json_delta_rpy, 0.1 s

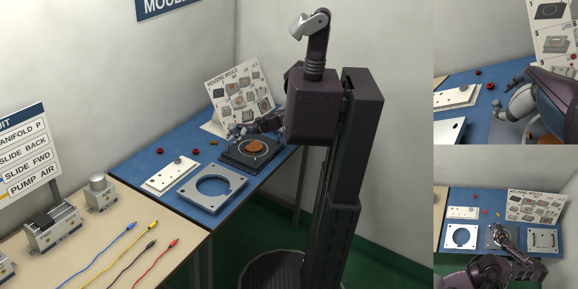R 320 -275 95, 64 51 -57, 63 -78 2, 20, tips 13 17 104, 13 62 105, 5 36 62, -9 34 55, -18 33 50. Base. Camera 238 1174 1070, 8 -82 -57, -100 -10 0

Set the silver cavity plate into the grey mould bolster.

{"arm": {"position": {"x": 0.1, "y": 0.1, "z": 0.8}, "grip": 0.24}}
